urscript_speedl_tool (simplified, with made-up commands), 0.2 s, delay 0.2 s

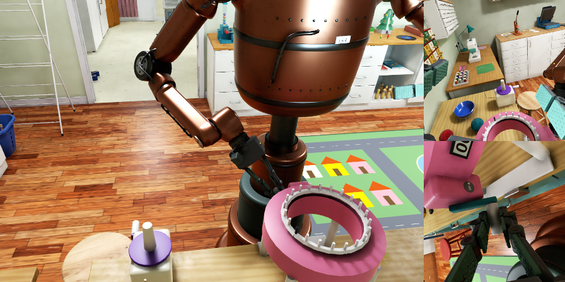R 204 661 728, 60 69 -40, -78 62 -10, 19. L 367 237 524, -99 14 0, 6 41 91, 138. Camera 1557, 1 55 84, 100 -1 0

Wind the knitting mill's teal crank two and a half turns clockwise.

right: speedl(in_tool([-0.029, -0.089, 0.052, 0.00, 0.00, 0.00]), a=5)
right: rq_move(255)
left: speedl(in_tool([0.000, 0.000, 0.000, 0.00, 0.00, 0.00]), a=5)
left: rq_move(0)
